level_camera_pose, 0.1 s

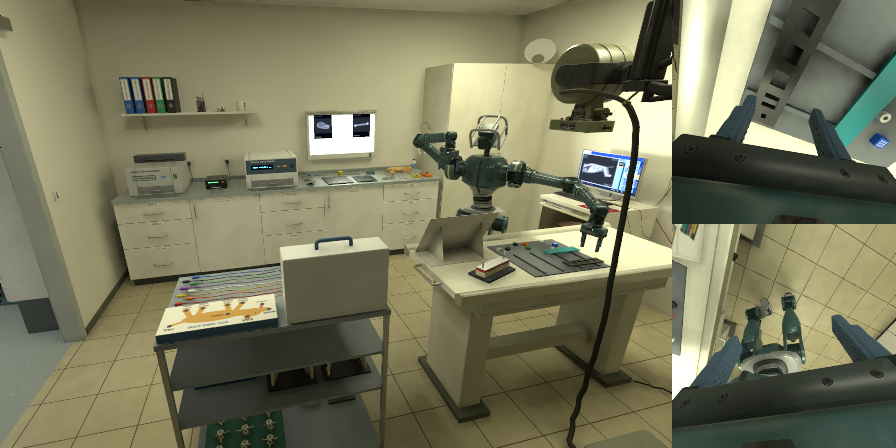R 733 447 2304, 0 100 0, -78 0 63, 110. L 1353 774 1735, 0 100 0, -42 0 91, 65. Base. Camera 876, 0 34 94, 100 1 0
R683612826500600500422500563110 L838694684500600500458500591065 B500500500

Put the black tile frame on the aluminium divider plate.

L838696683500600500463500593065
